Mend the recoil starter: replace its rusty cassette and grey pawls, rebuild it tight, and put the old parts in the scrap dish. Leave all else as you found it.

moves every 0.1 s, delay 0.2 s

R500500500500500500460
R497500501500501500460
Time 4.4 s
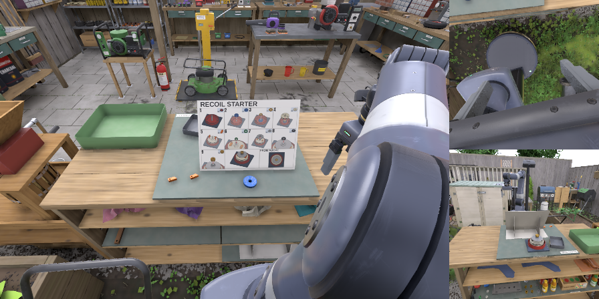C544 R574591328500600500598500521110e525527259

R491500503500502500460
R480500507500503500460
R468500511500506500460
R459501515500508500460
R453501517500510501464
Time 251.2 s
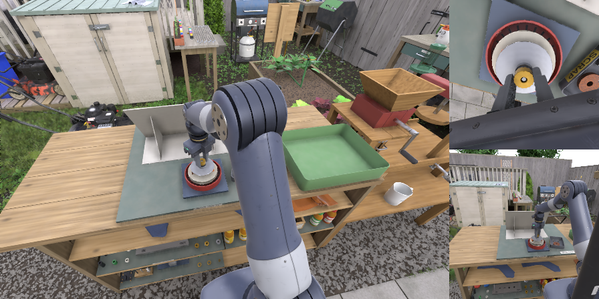C544 R478645380500600500571500571029e508543313

R501499499500554500500
R501499499500555500500
R501499500500555500500
R501499500500555500500
R501499499500554500500
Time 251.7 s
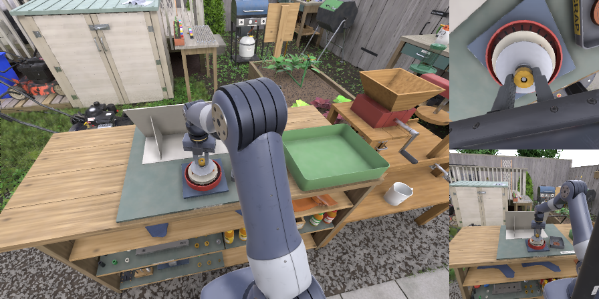C544 R478645380500600500598500480029e508543313

R502499499500548500500
R502499499500541500500
R502499499500538500500
R502499499500538500500
R501499499500539500500
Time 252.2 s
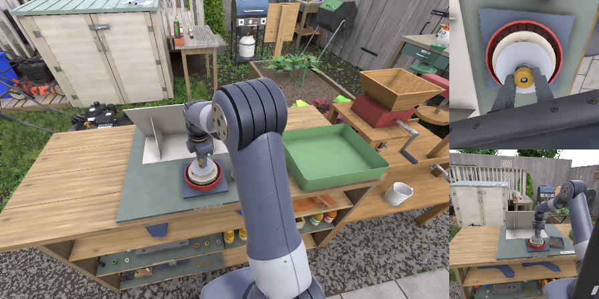C544 R478645380500600500547500412029e508543313

R501499499500539500500
R501499498500539500500
R501499499500536500500
R501499499500523500500
hold
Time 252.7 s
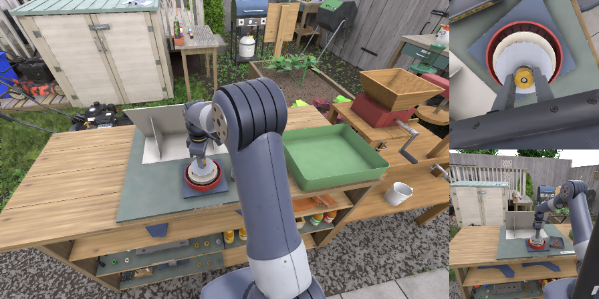C544 R478645380500600500479500402029e508543313

hold
hold
R501499499500502500521
hold
hold
hold
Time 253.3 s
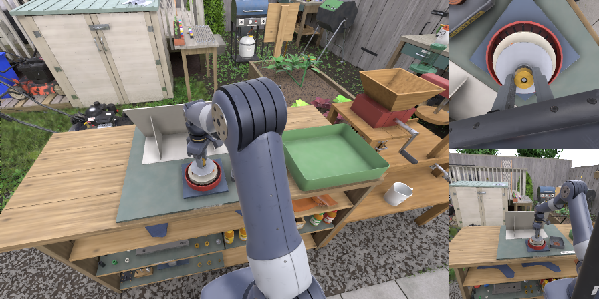C544 R478645380500600500467500406031e508543313

hold
hold
R501497499
R501491499
R501484499500498500500
R501477498500495500500
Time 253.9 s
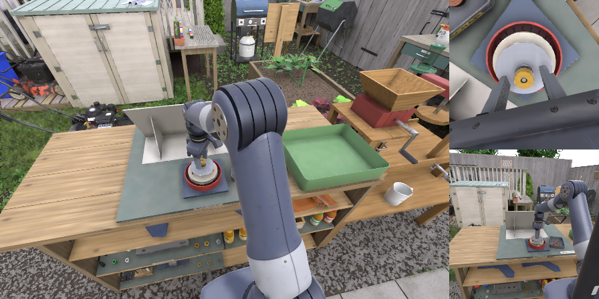C544 R478645380500600500466500406049e508543313

R503471495500491500500
R504466492500487500500
R506467488500484500500
R508471485500483500500
R510476482500483500500
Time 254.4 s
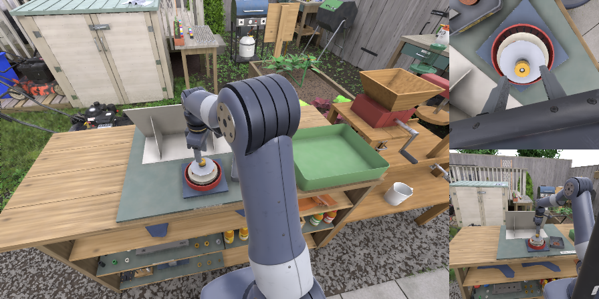C544 R478632378500600500478500402049e511539307

R510479479500483500500
R511482477500483500500
R512486475499483500500
R514489473499484500500
R514492471500484500500
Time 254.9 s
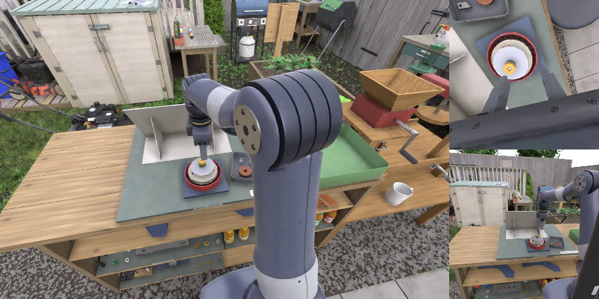C544 R483619368500600501510501401049e517532295

R513494472500485500500
R512497475500488500500
R510498480499491500500
R507499487499495500500
R504500493500497500500
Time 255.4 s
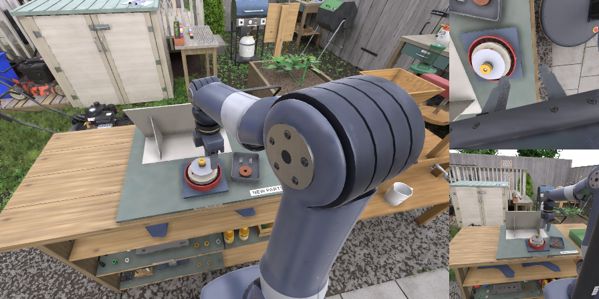C544 R489615354500600501538501407049e524528281

hold
hold
hold
hold
hold
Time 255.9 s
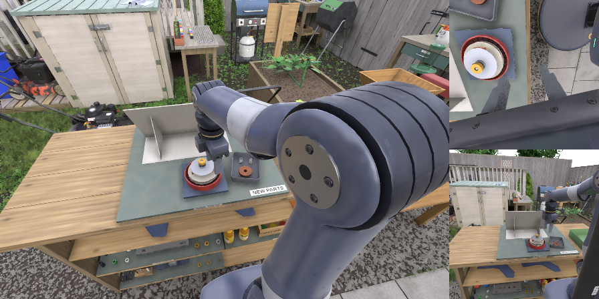C544 R491615350500600500543500410049e525528278

hold
R501500501
hold
hold
hold
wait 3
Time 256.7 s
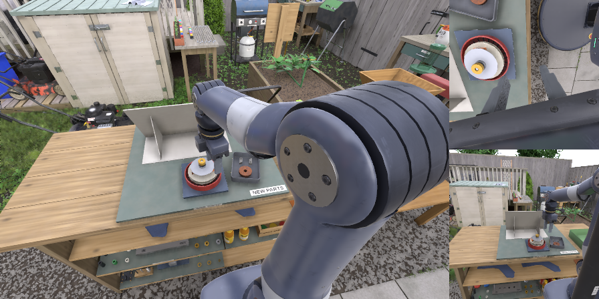C544 R491615351500600500543500410049e525528278

hold
hold
hold
hold
hold
